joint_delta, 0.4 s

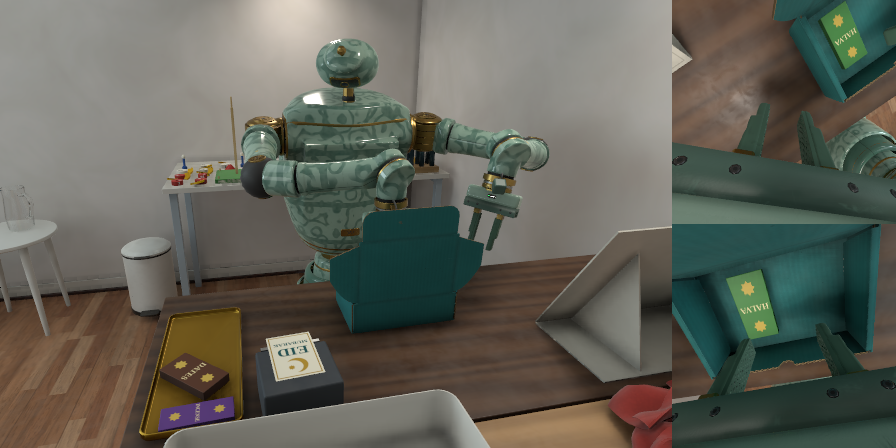R joints 96 10 -80 81 119 -118 107, 552 -9 104, 2 0 -100, 3 -100 0, 68. L joints 93 49 -72 102 122 -104 39, 553 205 141, 10 -26 -96, -71 -69 11, 32. Torso joints 207. Base. Camera 1383 -303 518, -92 19 -34, 21 98 0

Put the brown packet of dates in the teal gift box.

R486669528602525474445505 L500500500500499500500500 B500500500
